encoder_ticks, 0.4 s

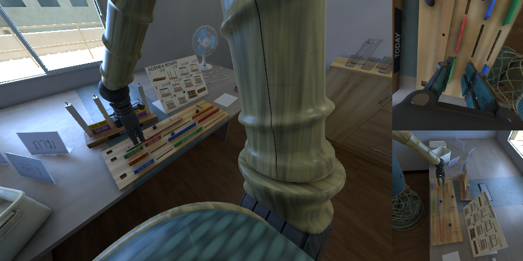R joints 155 2 20 120 -17 -38 116, 604 -73 112, 1 0 -100, -100 -8 -1, 28. Torso joints 443. Camera 116 -49 545, 58 -43 -69, -59 -81 0
3815,2075,2277,3417,1853,1616,3373,28,443

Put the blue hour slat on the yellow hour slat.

3850,2045,2315,3532,1867,1697,3405,28,443
